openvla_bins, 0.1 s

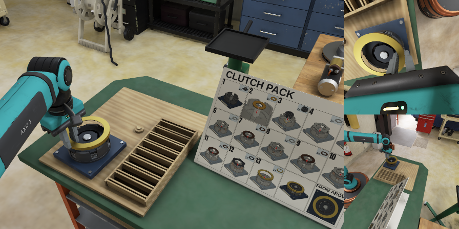R -287 75 866, 0 76 65, -56 55 -63, 17. Base. Camera 1629, -1 -76 -65

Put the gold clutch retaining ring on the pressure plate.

128 128 128 128 128 128 0 128 128 128
